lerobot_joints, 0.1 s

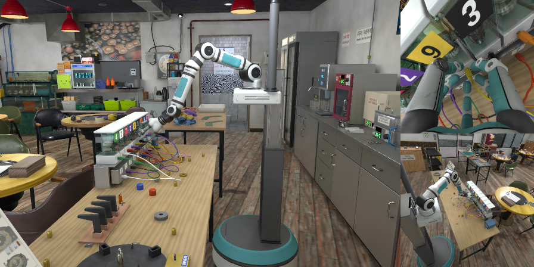R joints -33 62 93 -127 35 -25, 715 286 1017, 80 -3 -59, -59 2 -80, 34, tips 0 -25 147, 24 -8 147, 15 20 146, -15 20 146, -23 -8 146. Torso joints 919. Base. Camera 137 2084 1418, 12 -97 -21, -99 -12 -1
{"j1.pos": -32.8, "j2.pos": 62.1, "j3.pos": 92.7, "j4.pos": -126.7, "j5.pos": 35.1, "j6.pos": -25.2, "grip.pos": 21, "thumb_x.pos": 0.0, "thumb_y.pos": -24.7, "thumb_z.pos": 146.8, "index_x.pos": 23.7, "index_y.pos": -7.8, "index_z.pos": 146.6, "middle_x.pos": 14.7, "middle_y.pos": 19.7, "middle_z.pos": 146.4, "ring_x.pos": -14.9, "ring_y.pos": 20.3, "ring_z.pos": 146.4, "little_x.pos": -23.3, "little_y.pos": -7.8, "little_z.pos": 146.4, "t1.pos": 918.8, "forward.pos": 0.0, "left.pos": 0.0, "turn_left.pos": 0.0}

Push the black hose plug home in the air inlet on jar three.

{"j1.pos": -30.0, "j2.pos": 60.4, "j3.pos": 96.6, "j4.pos": -129.5, "j5.pos": 36.2, "j6.pos": -22.3, "grip.pos": 21, "thumb_x.pos": 0.0, "thumb_y.pos": -24.2, "thumb_z.pos": 147.1, "index_x.pos": 23.7, "index_y.pos": -7.7, "index_z.pos": 146.6, "middle_x.pos": 14.6, "middle_y.pos": 19.6, "middle_z.pos": 146.4, "ring_x.pos": -14.8, "ring_y.pos": 20.2, "ring_z.pos": 146.4, "little_x.pos": -23.2, "little_y.pos": -7.8, "little_z.pos": 146.4, "t1.pos": 918.7, "forward.pos": 0.0, "left.pos": 0.0, "turn_left.pos": 0.0}
